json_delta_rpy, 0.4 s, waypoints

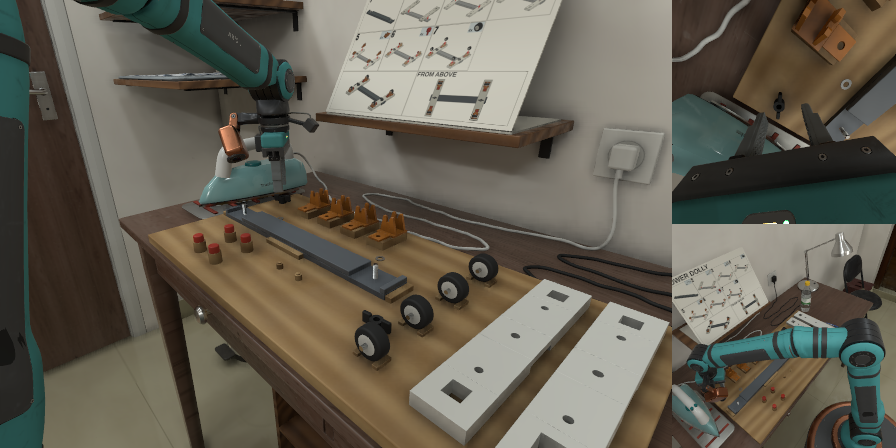R 495 547 829, 1 0 -100, -35 -94 0, 48. Camera 315 -322 1084, 32 87 -38, 94 -35 -2

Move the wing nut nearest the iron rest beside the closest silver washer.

{"arm": {"position": {"x": 1.8, "y": -1.8, "z": -34.6}, "rotation": {"roll": -0.1, "pitch": 0.2, "yaw": 0.4}}}
